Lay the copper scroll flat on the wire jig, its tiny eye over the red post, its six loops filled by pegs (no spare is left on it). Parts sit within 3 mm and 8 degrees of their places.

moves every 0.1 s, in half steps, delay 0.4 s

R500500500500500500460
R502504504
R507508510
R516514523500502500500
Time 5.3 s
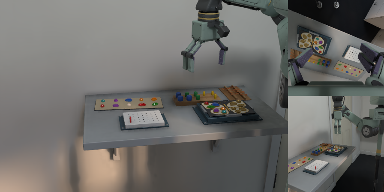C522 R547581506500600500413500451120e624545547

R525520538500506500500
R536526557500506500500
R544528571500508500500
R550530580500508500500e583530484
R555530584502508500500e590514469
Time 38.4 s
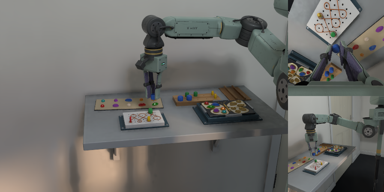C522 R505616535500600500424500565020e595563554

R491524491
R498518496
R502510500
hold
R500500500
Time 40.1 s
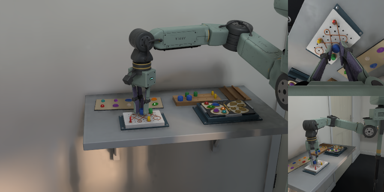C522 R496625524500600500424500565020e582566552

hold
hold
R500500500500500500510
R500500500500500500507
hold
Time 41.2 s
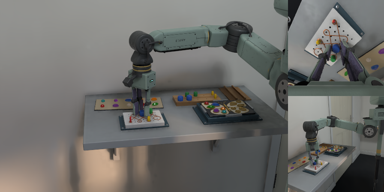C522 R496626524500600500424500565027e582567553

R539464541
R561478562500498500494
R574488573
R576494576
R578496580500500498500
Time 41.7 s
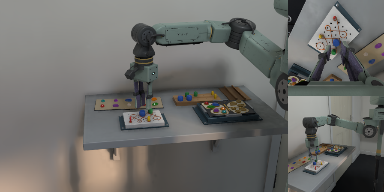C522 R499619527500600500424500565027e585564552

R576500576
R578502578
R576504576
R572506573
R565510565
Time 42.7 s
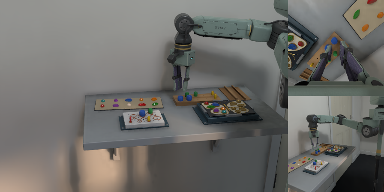C522 R536618565500600500424500565021e624567555

hold
hold
hold
R498504500
R498510500
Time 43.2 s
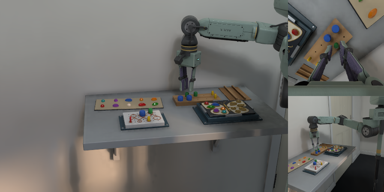C522 R542621570500600500423500564021e630569554

R500518500
R500520500
R500518500
R500516498
R500512498
hold
R500502500
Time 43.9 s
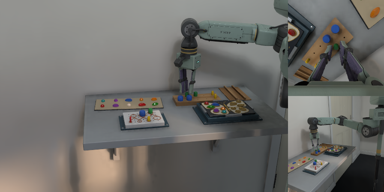C522 R542624570500600500423500564021e630571554

R500500500500500500488
hold
hold
hold
hold
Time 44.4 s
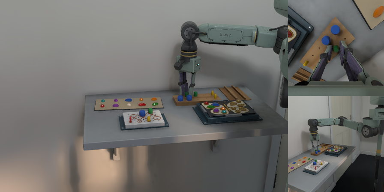C522 R542627570500600500423500564021e631572555

hold
R500500500500500500494
R500494500500500500504
R500486500
R500474500
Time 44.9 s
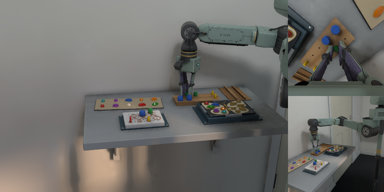C522 R542627570500600500423500564014e631572555

R496464496500502500500
R481460483500504500500
R464464469500506500500
R444474450500508498500
R431480441500510500500
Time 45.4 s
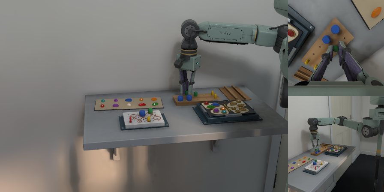C522 R542624570500600500423500564014e630571554

R423486432500512500500
R418490428500512500500
R416496426500512500500
R414498424500512502500
R416500424500512502500e411496493
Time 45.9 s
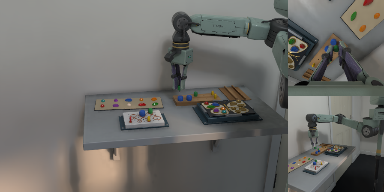C522 R531616561500600500427500568014e621565555

R416502426500512502500e411500489
R418508430500512502500
R425512434500510502500
R435514443500510500500
R446516454500508500500
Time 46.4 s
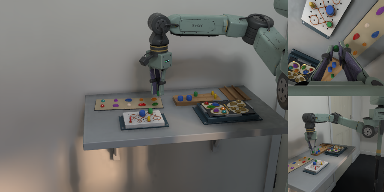C522 R510614542501600500435500576014e599561554

R461524467500506502500
R476528478500504502500
R491526491
R498518498
R500510500
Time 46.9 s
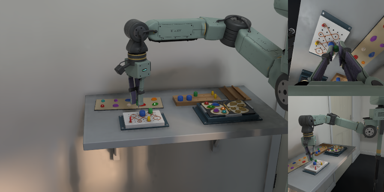C522 R492617526501600500442500582014e578562550

hold
hold
hold
hold
R500502502
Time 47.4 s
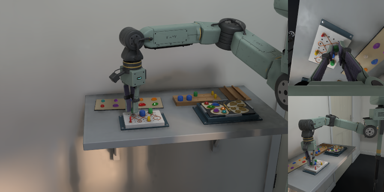C522 R489623523500600501444500583014e575564549

R500506502
R500508500
R500508500
R500508500
R500508500
R500508500
R500508500
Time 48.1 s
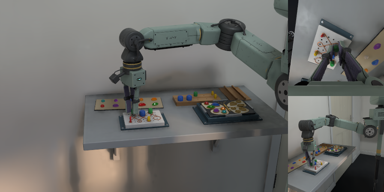C522 R489624523500600500444500583014e575565549

R500506500
hold
hold
R500502500500500500510
R500502500500500500507
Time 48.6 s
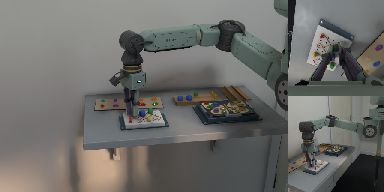C522 R488626523500600500444500583014e575566549

hold
hold
R500494500
R500486500
R502474502
R509462507
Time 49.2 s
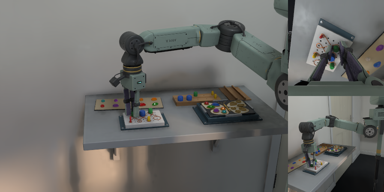C522 R488627523500600501444500583021e575566549

R526462522
R549472540
R568484555498500500506
R579490564
R579494564
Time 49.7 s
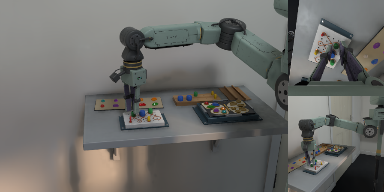C522 R489622524500600501444499583021e576563549

R581498566
R581500566
R581502566
R575506560
R571508557
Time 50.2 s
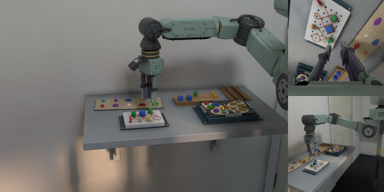C522 R506617537499600500444500583027e595562554

R560510550
R549512540502502498500
R534512527
R521512516
R511510509
